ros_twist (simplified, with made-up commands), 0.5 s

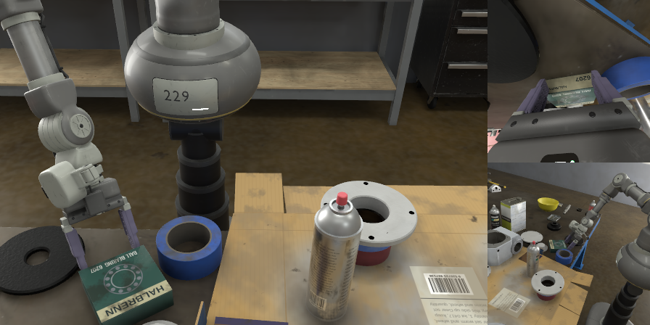R 524 -97 833, 41 28 -87, -57 82 0, 83. Camera 1105 156 1436, -82 -2 -57, -3 100 0

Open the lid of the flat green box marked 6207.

twist: {linear: {x: 0.010, y: 0.007, z: 0.056}, angular: {x: 0.00, y: 0.00, z: 0.00}}
gripper: {position: 0.083}
